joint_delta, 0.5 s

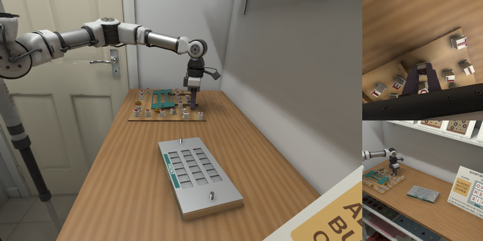R joints -46 102 99 81 77 82 -12, 830 56 34, 1 0 -100, -38 -92 0, 17. Torso joints 628. Base. Camera 571 -640 329, 26 85 -45, 96 -26 5

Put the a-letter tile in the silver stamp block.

R557541459543470534497483 B500500500
